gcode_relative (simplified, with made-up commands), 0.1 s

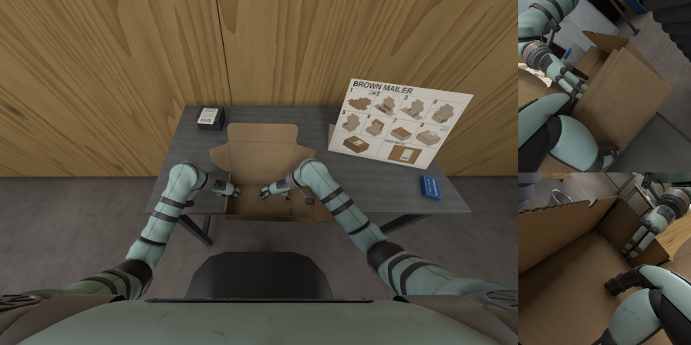R 386 -61 813, 1 3 -100, 6 100 3, 81, tips 13 -10 102, 18 89 104, 3 90 105. L 388 110 822, 14 -8 -99, 3 100 -7, 10, tips 11 -30 102, 17 -53 105, 3 -53 104. Base. Head 0 53. Camera 96 0 1425, 56 0 -83, 0 -100 0

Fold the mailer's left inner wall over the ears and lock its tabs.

T1 G91 G1 X-0.3 Y-0.1 Z0.2 A0.0 B0.0 C0.0 S71.7
T2 G91 G1 X-0.1 Y-0.2 Z-1.7 A2.5 B-0.2 C0.0 S0.1
